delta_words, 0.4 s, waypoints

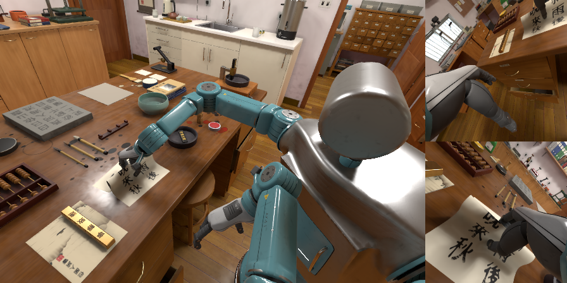R -245 584 532, 0 100 -1, -88 0 47, 22, tips 16 33 122, 21 68 124, 5 73 124. L 65 515 271, 0 100 0, 96 0 29, 96, tips 15 12 123, 21 -106 124, 4 -106 125. Camera 607, 5 61 79, 100 -9 0

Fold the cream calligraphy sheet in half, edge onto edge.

R up 21 close 9t500506500i500494500m500495500 L right 0
